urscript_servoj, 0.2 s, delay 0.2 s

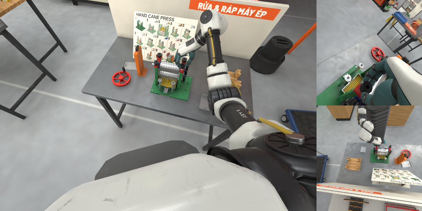R joints 41 21 79 59 -110 -64, 531 -276 224, -2 2 -100, 22 97 1, 18, tips 15 30 124, 24 63 125, 7 62 125, -10 43 56, -22 42 51. Torso joints 448. Base. Camera 56 -21 733, 47 -12 -87, -25 -97 0
servoj([0.7071, 0.3706, 1.3842, 1.0239, -1.9127, -1.1107])
rq_move(208)
set_thumb([0.015, 0.030, 0.124])
set_index([0.024, 0.063, 0.125])
set_middle([0.007, 0.062, 0.125])
set_ring([-0.010, 0.043, 0.056])
set_little([-0.022, 0.042, 0.051])
set_torso([0.448])
set_base([0.000, 0.000, 0.0000])

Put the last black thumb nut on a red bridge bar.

servoj([0.6963, 0.3584, 1.3812, 0.9913, -1.9026, -1.1292])
rq_move(246)
set_thumb([0.017, 0.047, 0.118])
set_index([0.023, 0.053, 0.122])
set_middle([0.006, 0.055, 0.122])
set_base([0.000, 0.000, 0.0004])
